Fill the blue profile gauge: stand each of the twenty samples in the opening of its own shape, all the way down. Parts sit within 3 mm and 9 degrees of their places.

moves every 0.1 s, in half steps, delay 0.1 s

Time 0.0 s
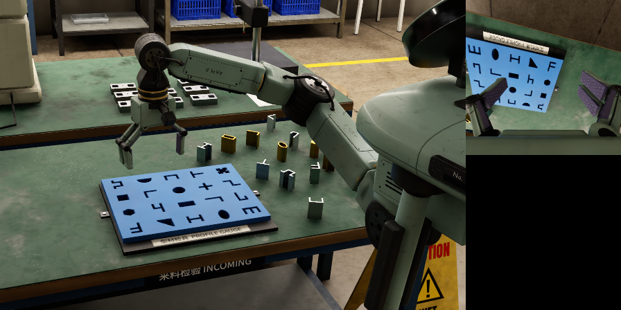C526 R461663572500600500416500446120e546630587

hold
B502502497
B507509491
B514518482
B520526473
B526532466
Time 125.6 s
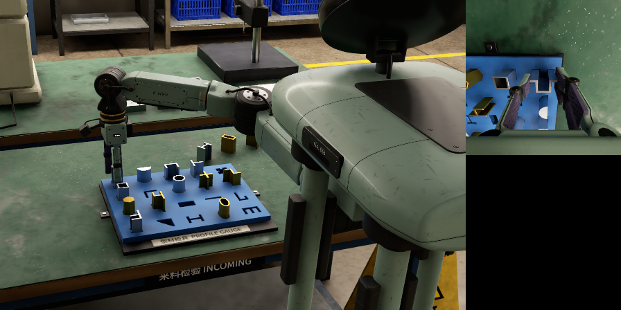C526 R430700626501600499467501594042e517645605

R500510500
R500510500
R500508500
hold
hold
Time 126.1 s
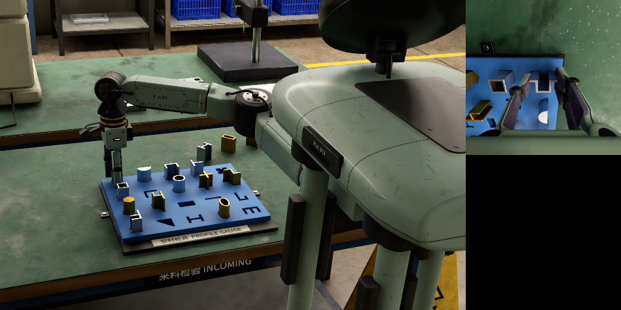C526 R430702626501600500467501594042e517646605

R500502500500500500510
R500502500500500500509
hold
hold
hold
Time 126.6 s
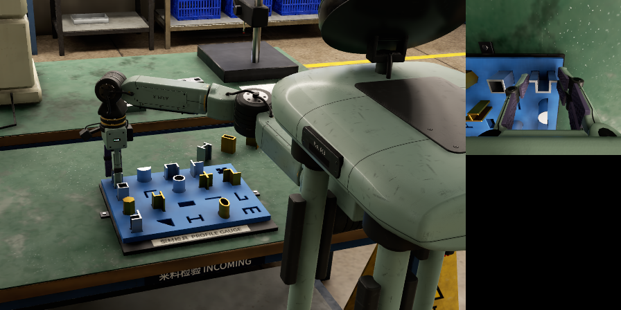C526 R430703626501600500467501594052e518646605

hold
R500494500
R500486500
R500470500
R500456500
R500448500
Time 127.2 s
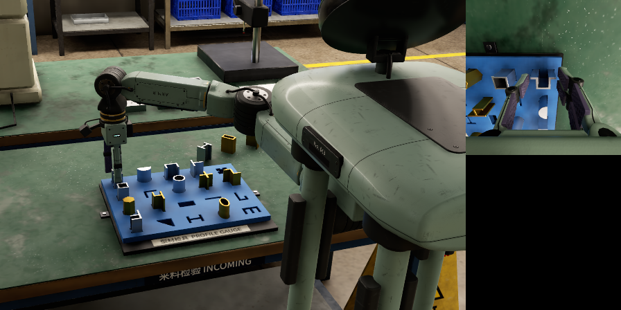C526 R430698626500600500467501594052e517645605

R500450500
R500464500
R501482502
hold
R500498500
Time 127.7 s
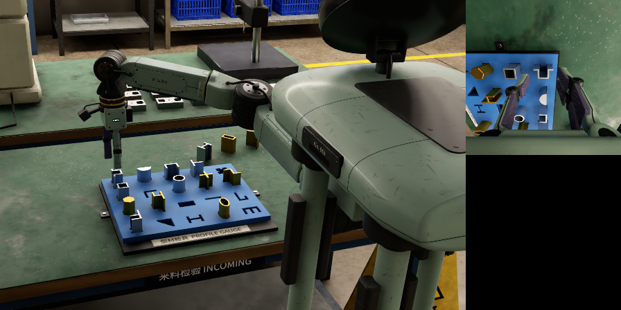C526 R430689626500600500467501594052e516640603

hold
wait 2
B501497500
B503493500
B506487500
B509482500
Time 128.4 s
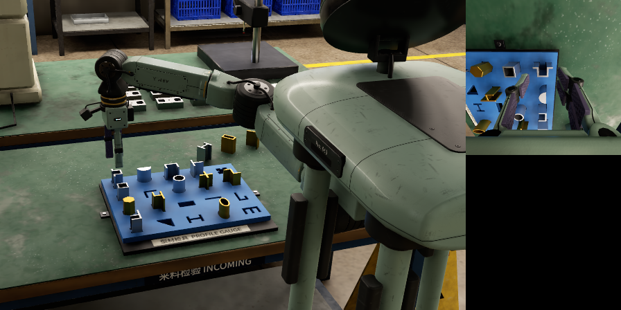C526 R431689627501600500467501594052e517640604

B511476501
B513472501
B515468501
B517465500
B518461500
